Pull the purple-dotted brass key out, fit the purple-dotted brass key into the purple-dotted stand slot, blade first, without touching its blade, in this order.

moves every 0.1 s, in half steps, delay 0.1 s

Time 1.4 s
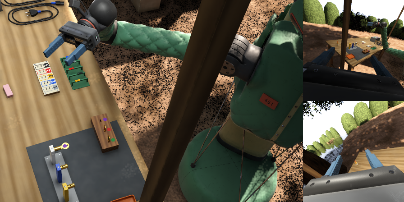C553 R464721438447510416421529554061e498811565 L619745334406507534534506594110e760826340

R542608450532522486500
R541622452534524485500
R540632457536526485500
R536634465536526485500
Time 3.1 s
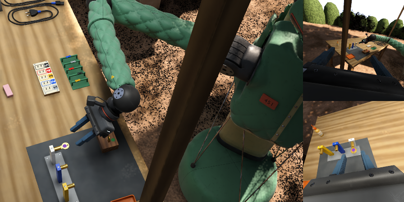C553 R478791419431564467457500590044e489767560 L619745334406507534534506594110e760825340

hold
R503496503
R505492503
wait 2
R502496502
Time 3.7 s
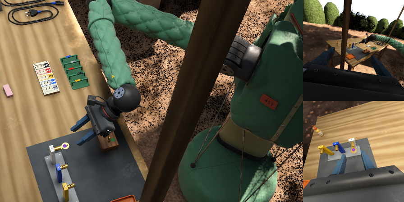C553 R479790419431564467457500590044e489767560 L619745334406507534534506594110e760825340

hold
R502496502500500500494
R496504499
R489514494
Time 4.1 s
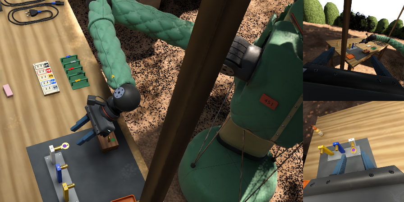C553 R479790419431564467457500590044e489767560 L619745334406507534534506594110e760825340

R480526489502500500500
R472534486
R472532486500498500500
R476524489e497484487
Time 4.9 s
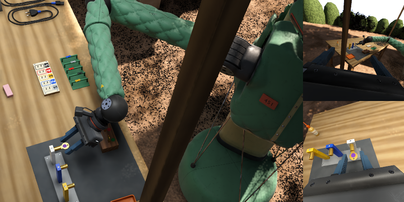C553 R470800415431565467457500590038e489764558 L619745334406507534534506594110e760825340

hold
R502496502500500500474
hold
hold
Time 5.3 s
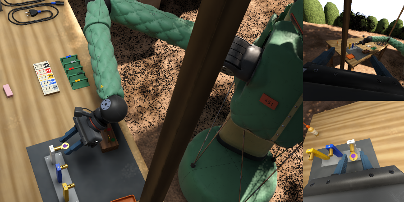C553 R470800415431565467457500590038e489764558 L619745334406507534534506594110e760825340

hold
hold
hold
R507496504
R515496507
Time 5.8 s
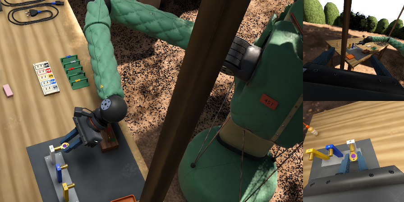C553 R470800415431565467457500590022e489764558 L619745334406507534534506594110e760825340

R526496514
R535496518
R541496519
R537496518
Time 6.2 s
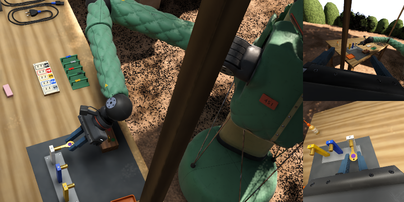C553 R474800417431564467456500590022e489767559 L619745334406507534534506594110e760825340

R522496511
hold
hold
hold
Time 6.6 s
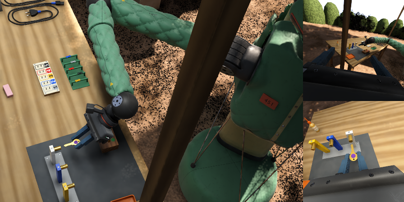C553 R478800419431565467457500590022e489769560 L619745334406507534534506594110e760825340

R512492511504500493500
R522488521508500481500
R526488530516502465500
R527488535521502449500
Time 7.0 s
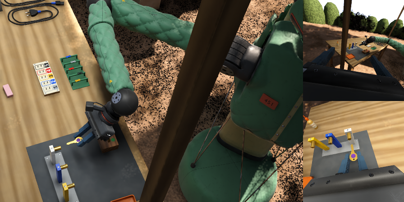C553 R481799421437572470457500590022e490770561 L619745334406507534534506594110e760825340

R528486539525502442500
R528486541527502440500
R528488543527502440500
R528488543527502440500
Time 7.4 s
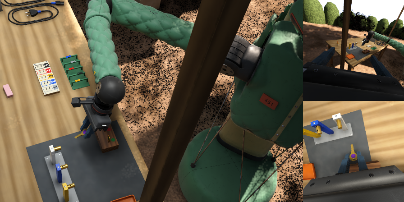C553 R486798428466593483458501591022e490769561 L619745334406507534534506594110e760825340

R525488544528502438500
R523488546528502438500
R523488546527502440500
R523490546525502440500
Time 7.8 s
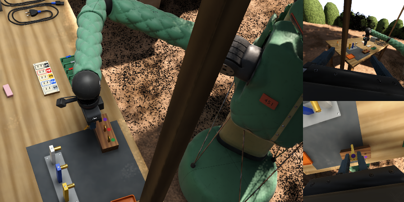C553 R490796437509600502460502592022e490766560 L619745334406507534534506594110e760825340

R519492543525502442500
R518494541524502446500
R516496538520502457500
R515500536515500467500
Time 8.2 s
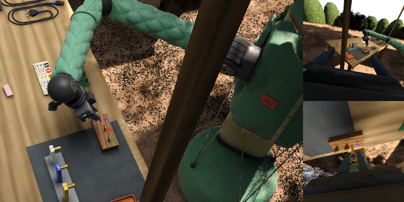C553 R495795446551584519462502593022e489765559 L619745334406507534534506594110e760825340

R514502530510500482500
R512502521
R508500512500500498500
hold
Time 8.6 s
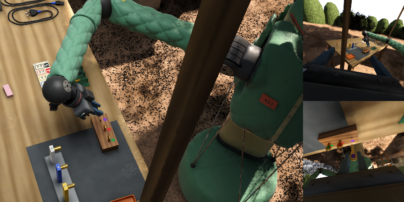C553 R497796452561576523463501593022e490771561 L619744334406507534534506594110e760825340

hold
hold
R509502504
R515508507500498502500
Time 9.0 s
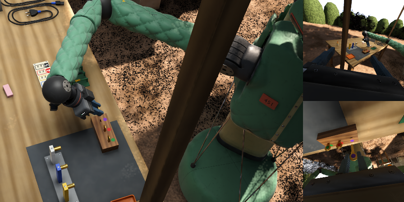C553 R497796452561576523463502593022e490772562 L619745334406507534534506594110e760825340

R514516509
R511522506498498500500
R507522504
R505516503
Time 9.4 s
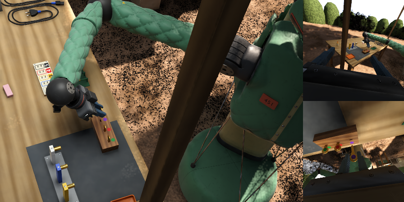C553 R499800453561576524462502592022e491776563 L619744334406507534534506594110e760825340

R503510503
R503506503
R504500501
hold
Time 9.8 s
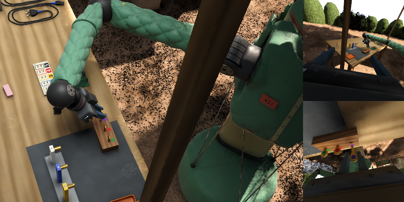C553 R499803453561576523462502592022e491777563 L619745334406507534534506594110e760825340

hold
hold
R502498502
R500500500
R500502500
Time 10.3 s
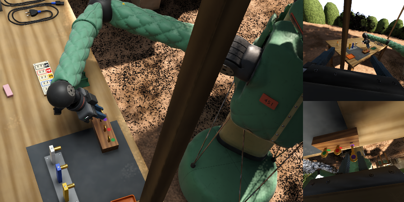C553 R499803453561576523462502592022e491777563 L619745334406507534534506594110e760825340

R502504500
R504504501
R504502501
R503502503
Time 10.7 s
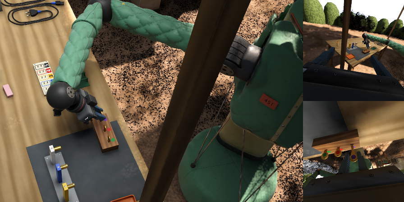C553 R499805453561576523462502592022e491777563 L619745334406507534534506594110e760825340

R502502502
R502504502
R503506503
R503508503
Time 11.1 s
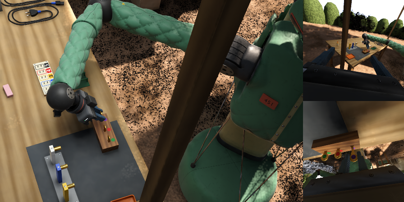C553 R499806453561576523462502592022e491777563 L619745334406507534534506594110e760825340

R504508501
R502508500
R502508502
R502506502
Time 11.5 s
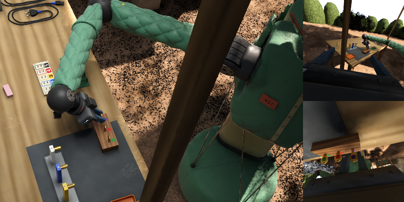C553 R499809453561576524461502592022e491778563 L619745334406507534534506594110e760825340

R503504503
R504502501
R504502501
hold
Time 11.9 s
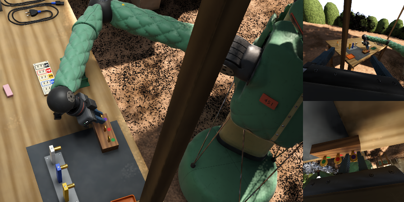C553 R499811453561576523462502592022e491778564 L619745334406507534534506594110e760825340

R502498502
hold
hold
R503498503500500502511
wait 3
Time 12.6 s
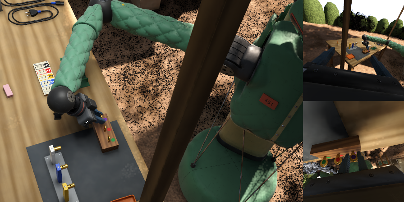C553 R499811453561576523462502592024e491779564 L619745334406507534534506594110e760825340

R504494501
R502484500
R500470500
R492448498
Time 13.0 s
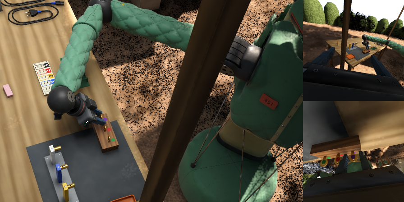C553 R499810453560576523462502592033e491778564 L619745334406507534534506594110e760825340

R485430495
R472420490
R464424486e489418467
R470444487
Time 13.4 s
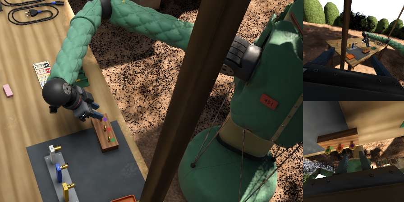C553 R495797451560576523462502592033e490770561 L619745334406507534534506594110e760825340

R479466491
R490482498
hold
hold
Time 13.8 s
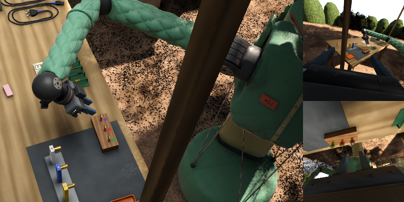C553 R490790449560576523462502592033e489762558 L619745334406507534534506594110e760825340

hold
hold
hold
hold
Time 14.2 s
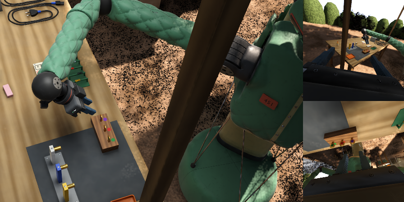C553 R490790449560576523462502592033e489762558 L619745334406507534534506594110e760825340

hold
hold
hold
hold
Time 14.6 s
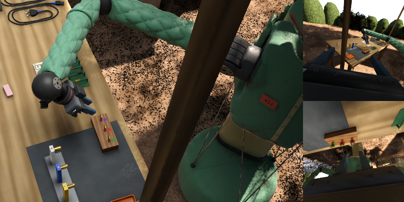C553 R490790449560576523462502592033e489762558 L619745334406507534534506594110e760825340

done
